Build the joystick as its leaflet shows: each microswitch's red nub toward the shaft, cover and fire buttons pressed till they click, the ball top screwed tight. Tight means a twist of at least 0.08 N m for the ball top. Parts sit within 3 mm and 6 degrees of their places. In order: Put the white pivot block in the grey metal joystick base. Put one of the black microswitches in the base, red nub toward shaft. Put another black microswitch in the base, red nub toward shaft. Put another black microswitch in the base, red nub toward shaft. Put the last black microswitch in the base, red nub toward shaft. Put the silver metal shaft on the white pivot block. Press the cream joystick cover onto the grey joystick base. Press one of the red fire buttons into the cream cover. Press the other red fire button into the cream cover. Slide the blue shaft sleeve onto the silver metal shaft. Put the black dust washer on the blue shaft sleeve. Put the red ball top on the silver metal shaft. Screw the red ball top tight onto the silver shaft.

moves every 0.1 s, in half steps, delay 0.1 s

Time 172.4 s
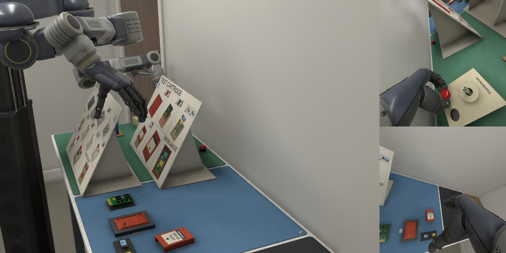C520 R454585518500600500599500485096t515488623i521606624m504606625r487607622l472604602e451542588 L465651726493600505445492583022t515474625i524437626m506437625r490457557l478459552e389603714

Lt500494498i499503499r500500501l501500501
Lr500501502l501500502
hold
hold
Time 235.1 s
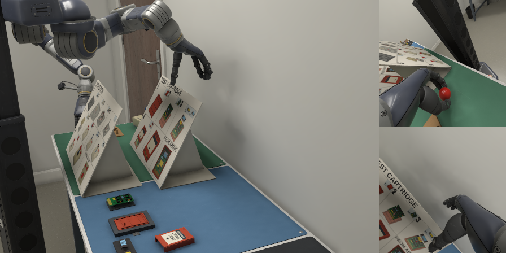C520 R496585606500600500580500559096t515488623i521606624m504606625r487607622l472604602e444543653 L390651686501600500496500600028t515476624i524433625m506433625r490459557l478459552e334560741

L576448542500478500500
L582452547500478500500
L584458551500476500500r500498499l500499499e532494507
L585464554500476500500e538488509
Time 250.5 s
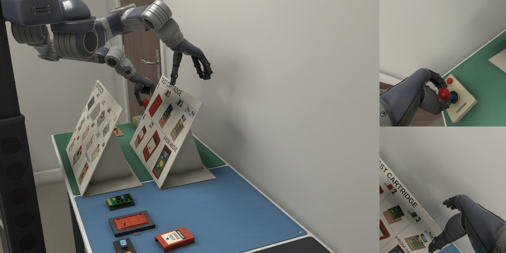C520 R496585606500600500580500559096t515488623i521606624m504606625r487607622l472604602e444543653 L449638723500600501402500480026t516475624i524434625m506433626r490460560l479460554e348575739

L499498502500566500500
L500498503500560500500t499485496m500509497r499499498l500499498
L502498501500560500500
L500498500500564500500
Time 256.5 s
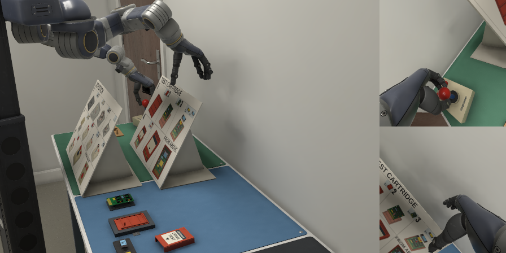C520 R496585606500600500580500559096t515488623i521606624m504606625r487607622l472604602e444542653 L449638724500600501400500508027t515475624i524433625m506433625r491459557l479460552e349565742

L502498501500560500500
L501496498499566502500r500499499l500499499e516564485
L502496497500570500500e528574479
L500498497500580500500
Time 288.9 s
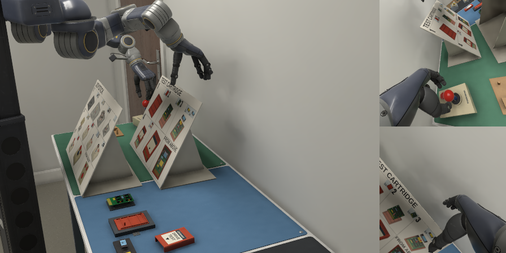C520 R496585606500600500580500559096t515488623i521606624m504606625r487607622l472604602e444543653 L446629723501600500428501569044t515482624i524424625m506424626r490459566l479461560e358543744

L441456488
L448460489
L460470490
L478484496
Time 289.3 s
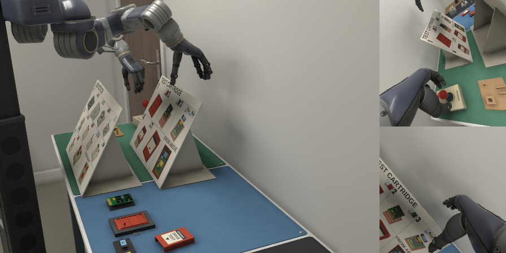C520 R496585606500600500580500559096t515488623i521606624m504606625r487607622l472604602e444543653 L435621722501600500428501569044t515482624i524424625m506424626r490459566l479461560e348537743

hold
L500500497
hold
hold
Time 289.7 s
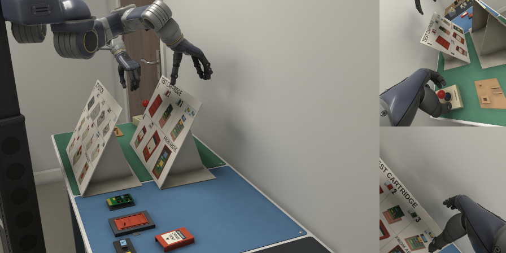C520 R496585606500600500580500559096t515488623i521606624m504606625r487607622l472604602e444543653 L432619722501600500428501569044t515482624i524424625m506424626r490459566l479461560e346536742

hold
hold
L501496496
hold
L500498497
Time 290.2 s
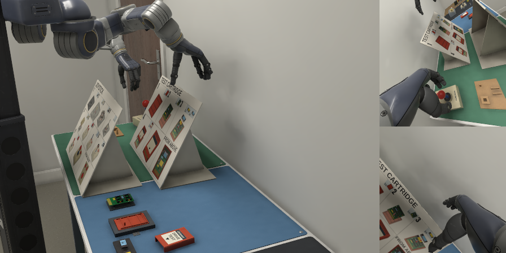C520 R496585606500600500580500559096t515488623i521606624m504606625r487607622l472604602e444543653 L432619721501600500428501570044t515482624i524424625m506424626r490459566l479461560e346536742

hold
hold
hold
hold
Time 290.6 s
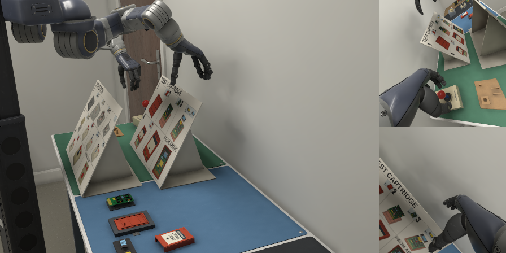C520 R496585606500600500580500559096t515488623i521606624m504606625r487607622l472604602e444543653 L432619721501600500428501570044t515482624i524424625m506424626r490459566l479461560e346535742

hold
hold
hold
hold
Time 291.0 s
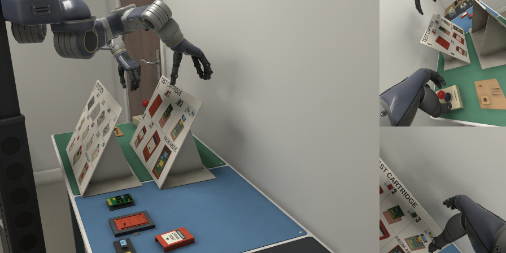C520 R496585606500600500580500559096t515488623i521606624m504606625r487607622l472604602e444543653 L432619721501600500428501570044t515482624i524424625m506424626r490459566l479461560e346535742

done
